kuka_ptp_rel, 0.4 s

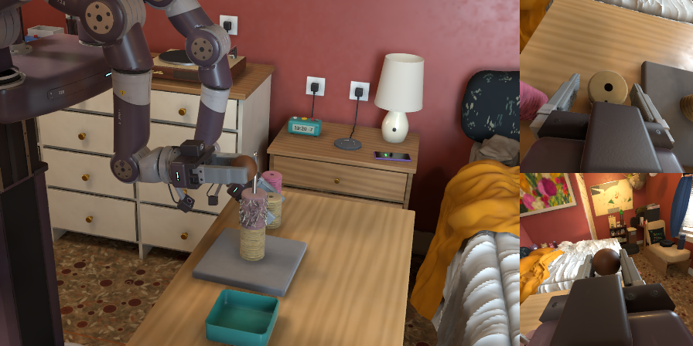R joints -5 50 50 83 0 -99 0, 577 -144 332, 99 8 11, 8 -100 0, 47. L joints 8 77 51 60 0 -64 0, 493 250 48, 81 11 -57, 14 -99 0, 94. Torso joints 916. Base. Camera 963 -1058 776, -33 85 -41, 92 38 4

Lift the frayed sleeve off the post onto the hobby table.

R: PTP_REL {A1 0.04, A2 0.03, A3 -0.03, A4 -0.04, A5 -0.04, A6 0.06, A7 0.01}
R: GRIP(36.6)
L: PTP_REL {A1 -2.57, A2 -15.54, A3 9.43, A4 14.98, A5 -0.60, A6 -8.86, A7 0.23}
